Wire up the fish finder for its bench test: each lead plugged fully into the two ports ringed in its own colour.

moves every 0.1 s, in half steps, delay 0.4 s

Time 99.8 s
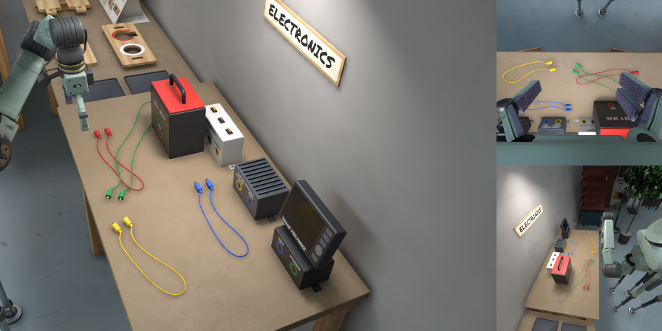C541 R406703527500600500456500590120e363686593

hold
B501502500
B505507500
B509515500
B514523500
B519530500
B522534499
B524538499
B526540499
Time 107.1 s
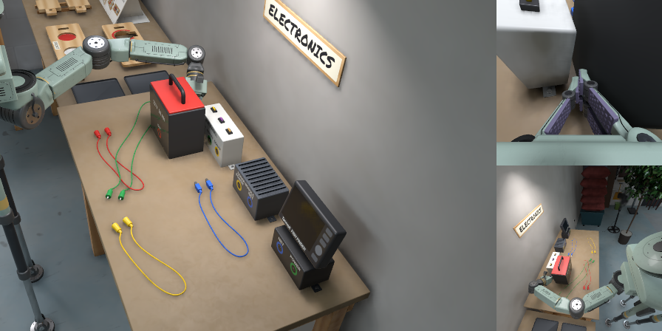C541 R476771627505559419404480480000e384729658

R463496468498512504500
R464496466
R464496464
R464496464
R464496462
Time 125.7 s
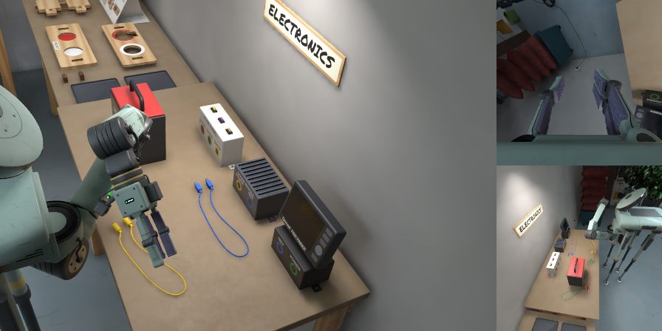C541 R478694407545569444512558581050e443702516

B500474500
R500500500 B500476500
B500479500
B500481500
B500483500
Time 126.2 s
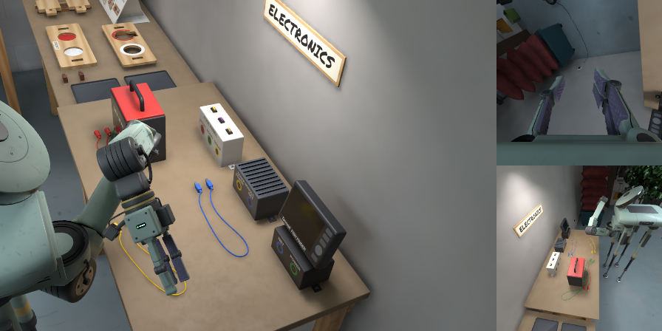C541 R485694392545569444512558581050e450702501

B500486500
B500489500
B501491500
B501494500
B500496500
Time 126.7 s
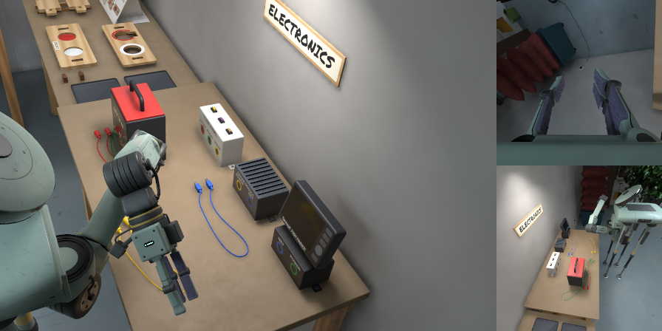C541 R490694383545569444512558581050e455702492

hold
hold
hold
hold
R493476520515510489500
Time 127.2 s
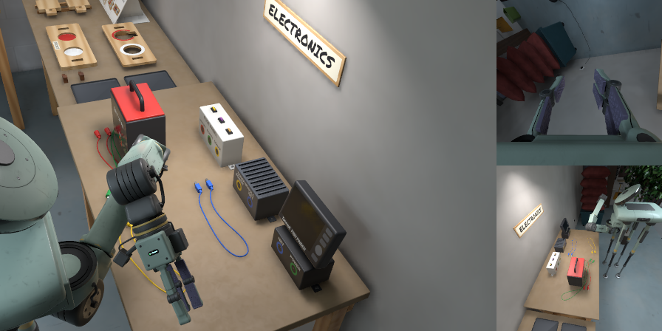C541 R492694379545569444512558581050e457702488

R486448543529520475500
R479420569538532458500
R470408581537540446500
R460404592519546443500
R448412594494544450500
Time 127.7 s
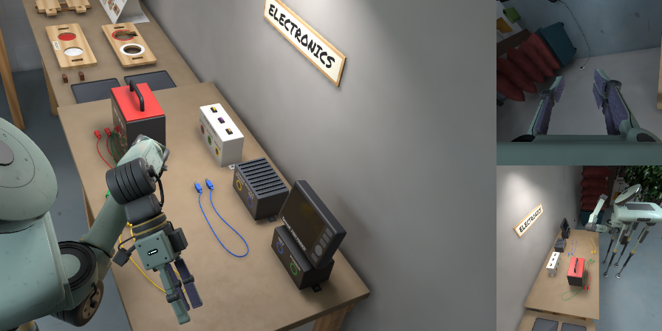C541 R492693380546570445515555582050e457702488

R433424599464540466500
R423436599443536485500
R413448600430530505500
R409460600429526517500
R407474602441528517500
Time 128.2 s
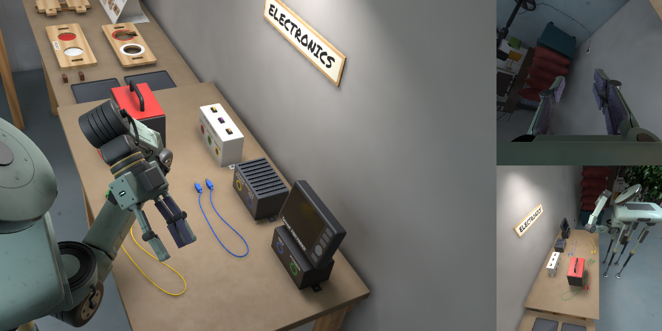C541 R483671400556558441559523578050e460708489

R409484608456532508500
R413498608472538489500
R415510608483544471500
R417522614488552451500
R421534616491560438500
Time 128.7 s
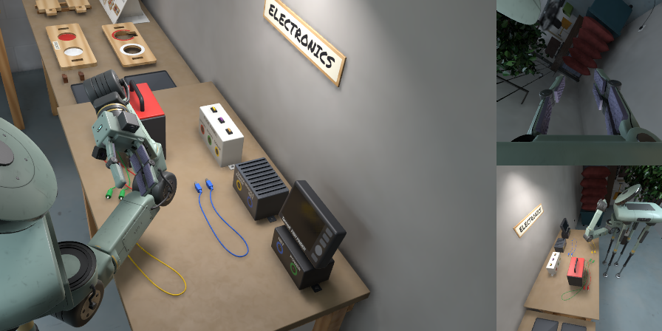C541 R461659425537516408573555539050e461736496

R432546619491570432500
R448560622491582436500
R481576615498590448500e591498430
R511586605512592459500
R540594594524592465500
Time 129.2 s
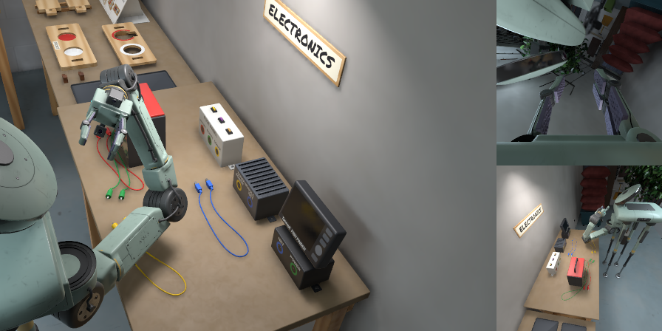C541 R439662454499496400594533497050e470746491

R558598583530588465500
R571600575532586463500e588484382
R573598569530580461500e582476368
R577600570524578457500e575464355
R579602570518576455500e558468361
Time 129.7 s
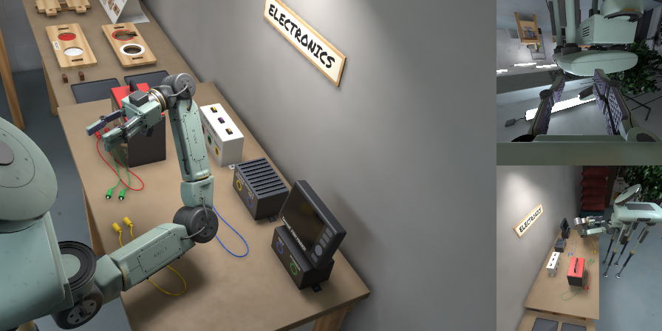C541 R436681481432512428572497431050e492746473

R581602568514574455500e542480380
R581602566510572454500
R579600568502568454500
R579596570496566456500
R579594570492564458500
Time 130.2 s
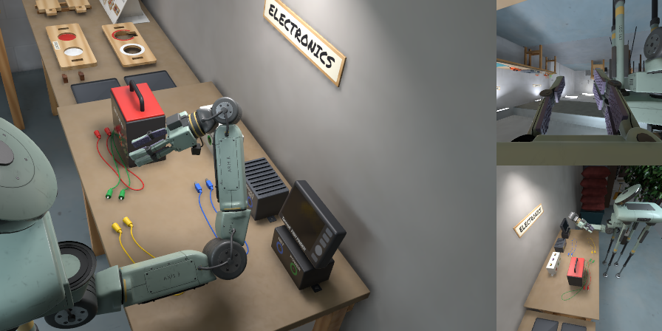C541 R453706499413549491511501401050e511741442

R581594572490562457500e501470478
R579590576486560461500e498468500
R577590578482558463500e493456526
R576588580480558465500e488448545
R575584574478554467500e483456559
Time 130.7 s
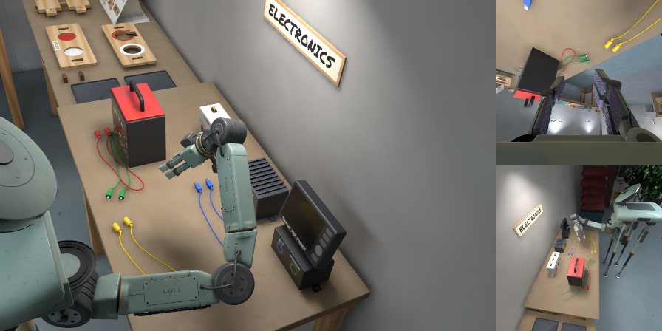C541 R473731517446577533456508411050e515737424

R563568563481546475500
R546550546485534481500
R525528525492520490500
R510510510498508494500
hold
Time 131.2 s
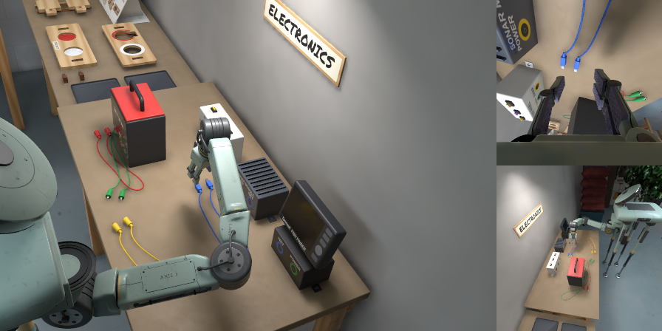C541 R492754536490593534422514439050e513727431

hold
hold
hold
hold
R498500500
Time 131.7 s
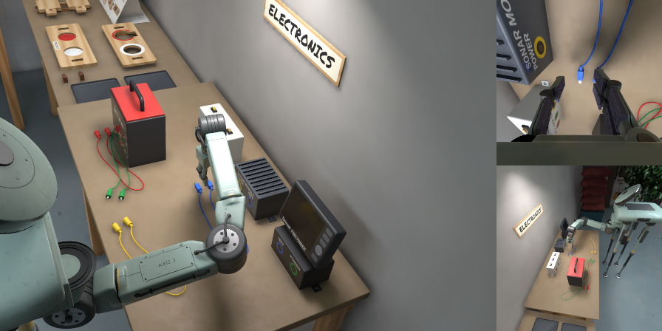C541 R498761542504596528414517452050e511725439

hold
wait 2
R498524508498504500476
R495548518498506500500
R495564524500506500500
R497564524500506500500
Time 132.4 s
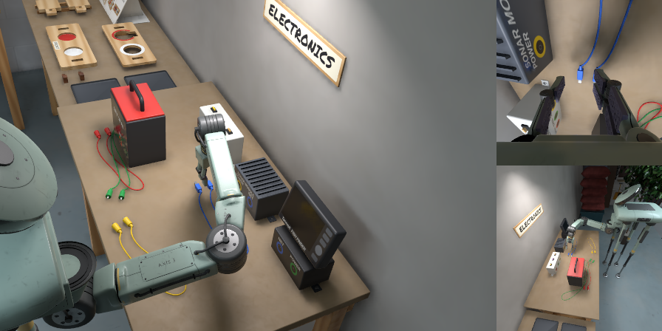C541 R498761542504596528414518452050e511724438

R499552516
R499538512
R502522506
R500508502
hold
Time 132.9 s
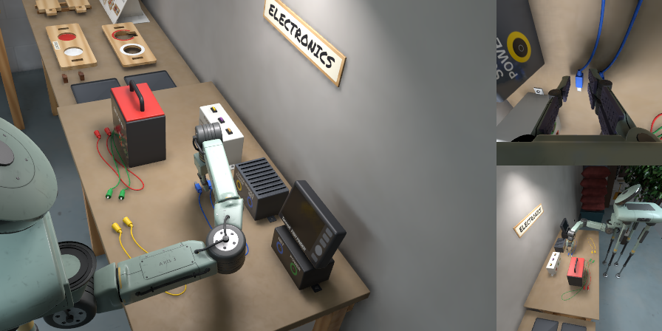C541 R497774547505596527412517455027e510729442

R500506500500500500474
hold
hold
hold
hold
hold
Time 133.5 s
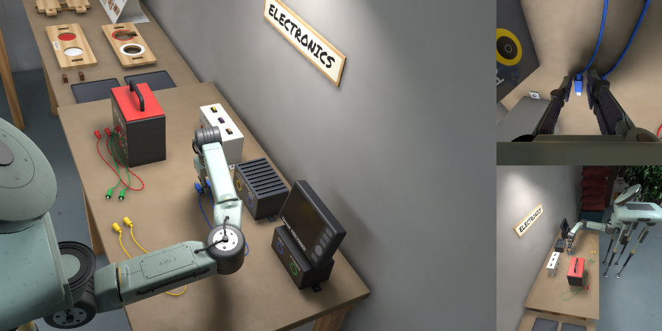C541 R497777548505596527412517455026e510731443

hold
hold
R500470500500500502500
R500436494498502504500
R495412474491504512500
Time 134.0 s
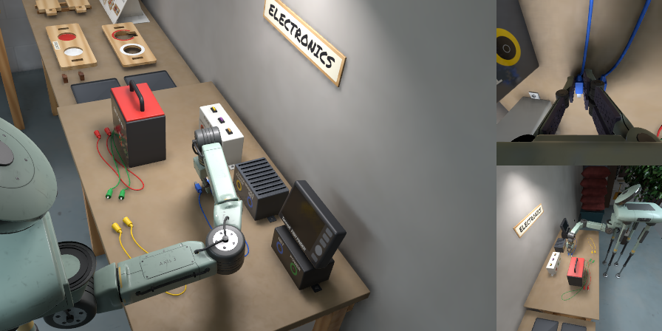C541 R497777548505596527412517455013e510731443

R488416447485506523500
R482430417476510537500
R477446393470514551500e506460452
R474462379467524565500e507448424
R476468373468538577500e505438394
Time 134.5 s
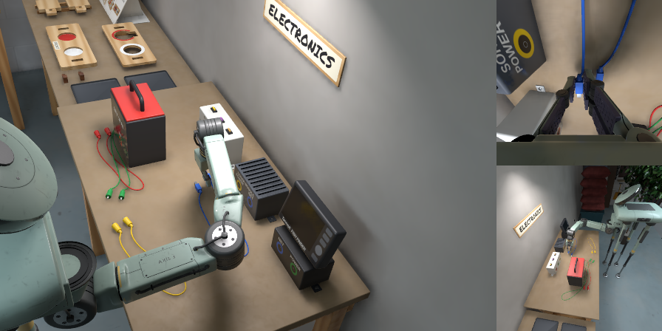C541 R497767546502597525411513456013e510726443

R479484387480554585500e496428366
R486498409492570586500e485432349
R495510428504580582500e480460335
R503516444513584575500e478502333
R518520467521580563500e481542345
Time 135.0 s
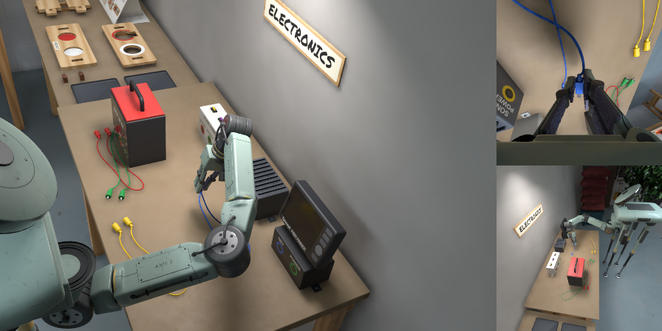C541 R491754519460591506411462475013e511715427

R535524488525576555500e482562369
R557526513526570543500e486556409
R573530531524564533500e494550452
R580534544523560527500e503550478
R580538546523554521500e509568484
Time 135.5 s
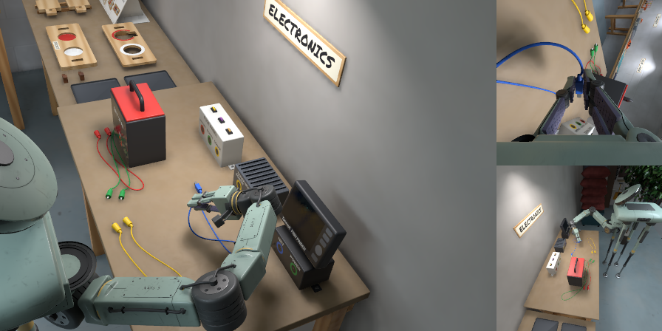C541 R490756503428549549453413518013e507709388

R566538537519544515500
R551540528516534511500
R539538520512528509500
R529534515510522504500
R518522509506512502500
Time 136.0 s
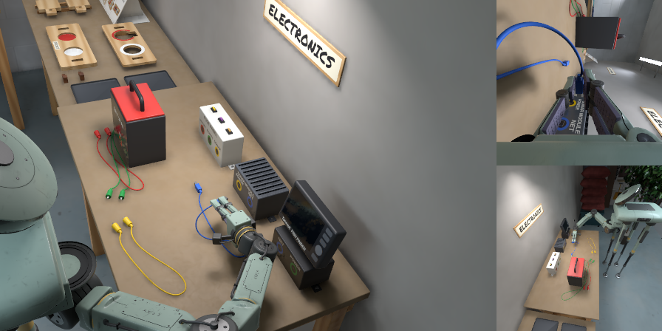C541 R508763510456515588491401512013e507724376

hold
hold
hold
hold
R510502502500502500500
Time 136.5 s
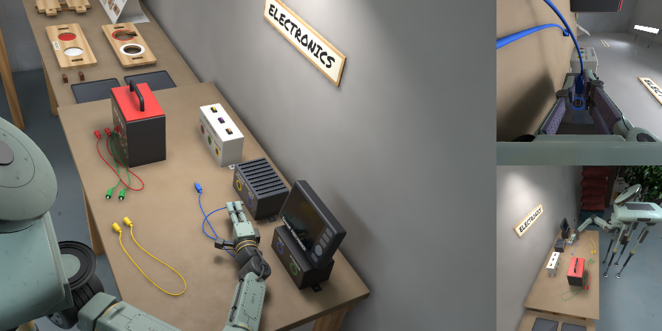C541 R517772516476503597499400502013e507744373

R518504507500504498500
R522504509
R518502509
R518500507
R514500507
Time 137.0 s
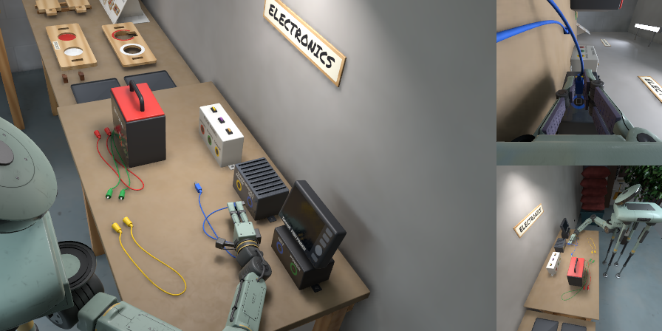C541 R519772516477503597499400503013e507744373

R512500507
R514502505
R514502505
R516502505
R518502507500502500500
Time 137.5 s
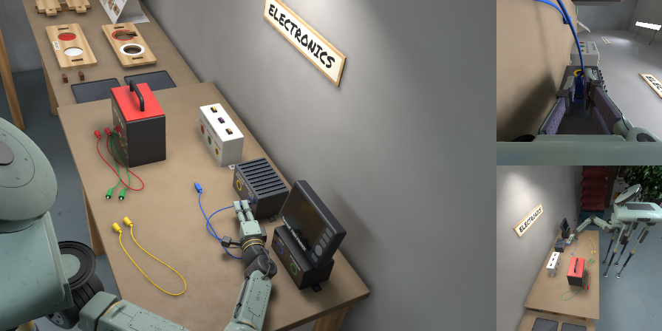C541 R523772518477503597498400502013e509744376

R520502507
hold
hold
R506502502500502500500
R500500500500502500513
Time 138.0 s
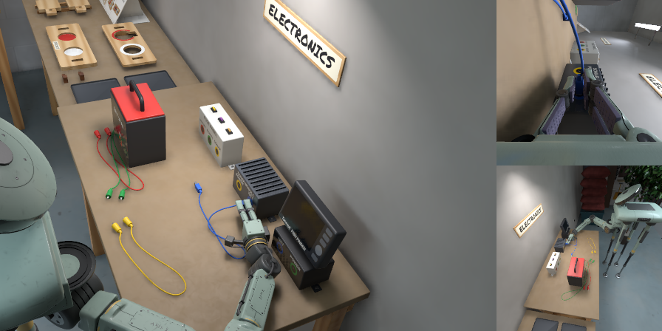C541 R524772519476503597498400502013e509744378

hold
R500500498500500500500
hold
hold
hold
R498500500
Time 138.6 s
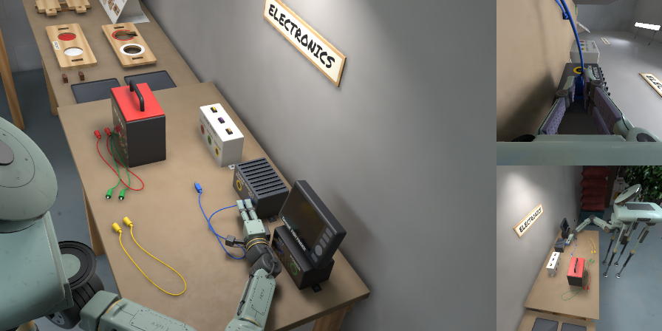C541 R525772519476502597498400502013e510744378

hold
R498500498
R493498478500502500500
R486492457498502500500
R476478449494502500500
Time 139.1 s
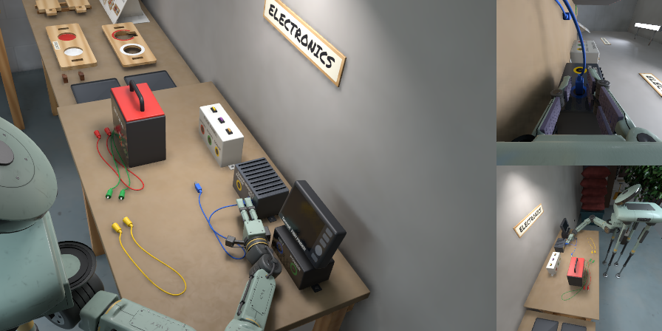C541 R525772519476502597498400502026e510744378

R466462456492500498500
R452446460486492493500
R442438459480480489524
R431442467475456483500
R425452475471434477500
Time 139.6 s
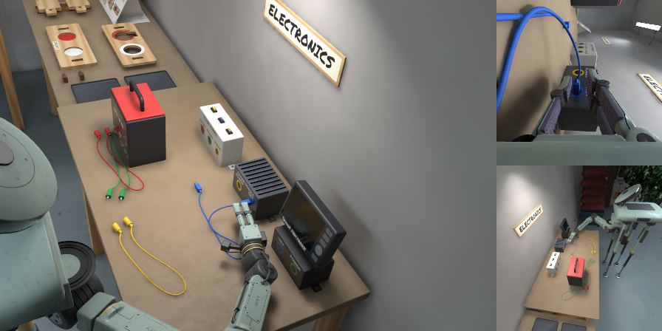C541 R521769511477505597498400505026e506741371

R423458484469416469500
R426464493470410461500e513420619
R437470511472408451500e524462625
R450478532477412439500e526484633
R467486555483418429500e522496641
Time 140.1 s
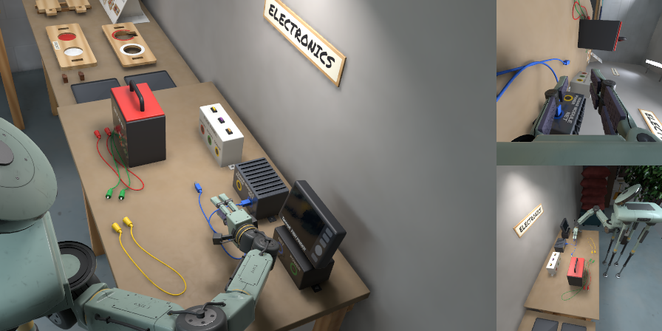C541 R505755502449528581478404520043e501709373

R479492573494422422500e516506641
R488504586504428418500e508512631
R492520594516430417500e505522614
R495540600526434417500e506534588
R499554602536438422500e511546565
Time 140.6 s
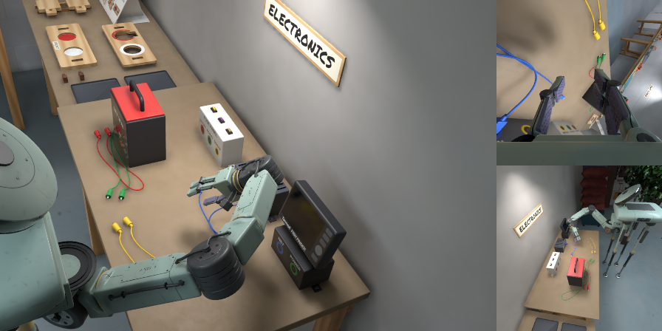C541 R492749509435572524425433500050e505697404

R500556586535452440500e510540537
R501548564530468457500
R502528536519482477500
R501512514
hold
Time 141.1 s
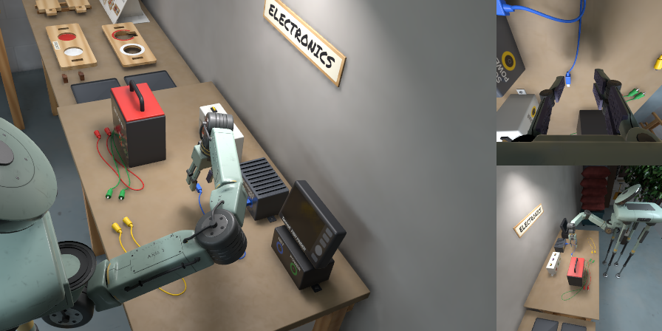C541 R490758532487597518416499445050e507704430

hold
R498520508500508500481
R495540516500516498500
R493554520500518498500
R495552520500516498500
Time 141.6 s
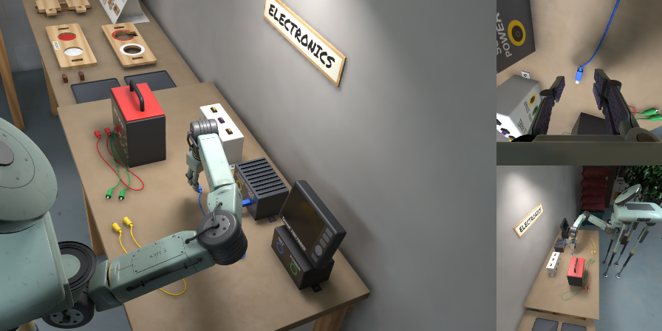C541 R490763538498596528424517437050e507707432

R499546514
R499536512502504500500
R502520506
hold
R500506500500500500469
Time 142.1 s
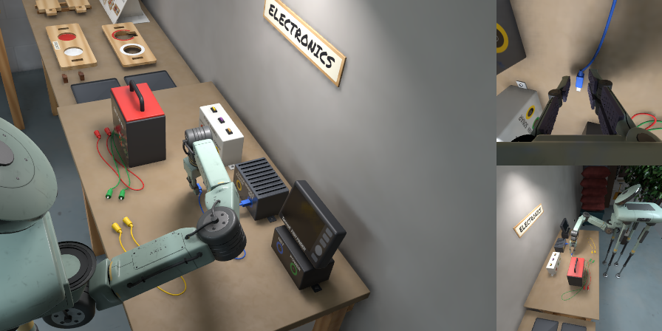C541 R489773542502596528417518447031e507709436

hold
hold
hold
hold
hold
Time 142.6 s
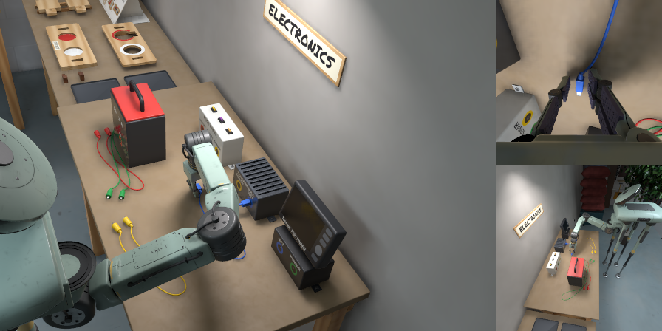C541 R489777543503596528417518448029e507711438

hold
hold
hold
hold
R502468500
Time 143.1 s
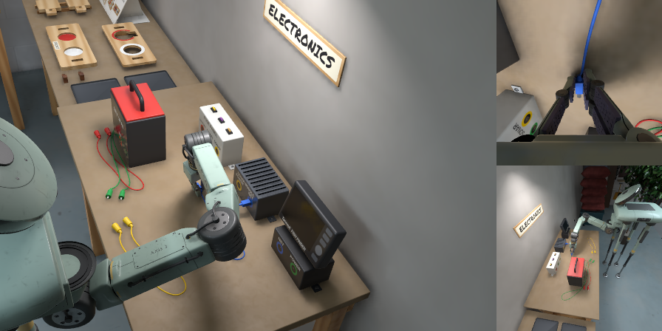C541 R489777543503596528417518448013e507711438

R502436494498500502500
R505412474494502510500
R512414451489506520500
R522426423485510531500
R525444399478512541500e519514439
R529456383476518551500
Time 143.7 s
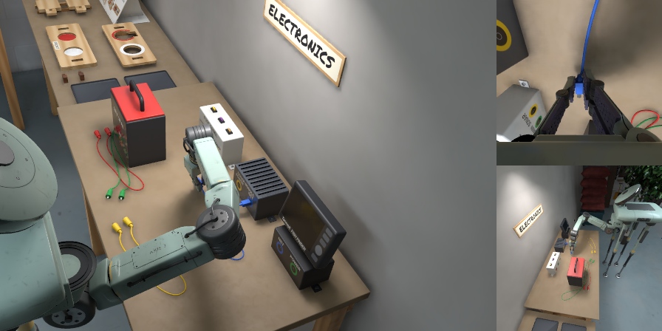C541 R489769542502596528417517448013e506708437

R532462373475528557500
R532472369479542563500
R530482367481558567500
R530498371489570572500e491528343
R530506377497580574500e458492322
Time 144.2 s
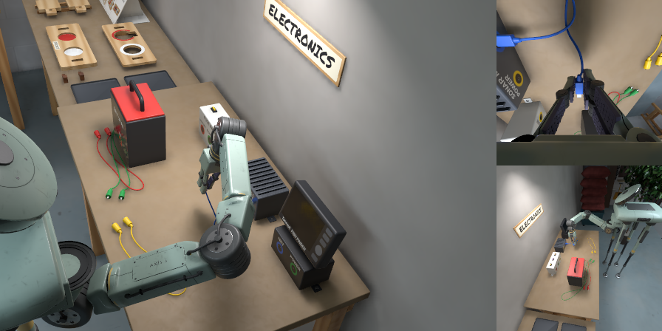C541 R495753519472595514411481458013e509708423

R529510383507584570500e432482315
R533512391515584567500e416500320
R546520408523578559500e419528346
R563528429528572551500e429532385
R576536455526558539500e457532432
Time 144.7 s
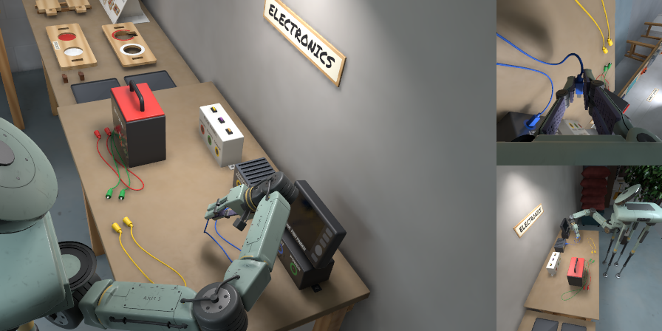C541 R503750488435568534431429509013e509713389

R583540478523546527500e483530469
R588546494521540521500e502536490
R580546502519534517500e510546496
R564544507517530513500e508554494
R550540510514526509500e504558492
